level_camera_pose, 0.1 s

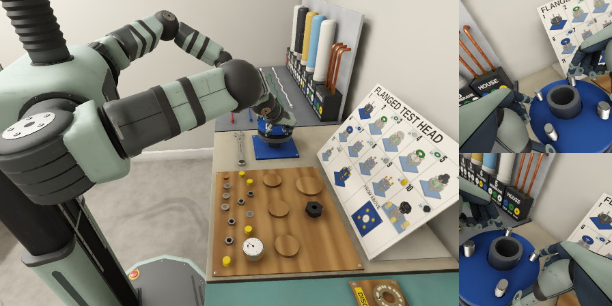R 152 471 765, -9 92 39, 98 0 22, 57, tips 15 -8 104, 14 86 104, 5 37 62, -9 34 56. L 130 472 864, 11 90 -42, -98 1 -22, 61, tips 13 11 102, 14 -90 104, 5 -37 63, -8 -34 55. Base. Camera 573, -4 59 81, 100 6 0
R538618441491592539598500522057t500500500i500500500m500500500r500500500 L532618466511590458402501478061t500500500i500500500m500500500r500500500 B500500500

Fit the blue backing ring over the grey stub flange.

R538617440491592539598500522038t503513502i501488503 L532618467510590457402501478044t503496501i502504501m500500501
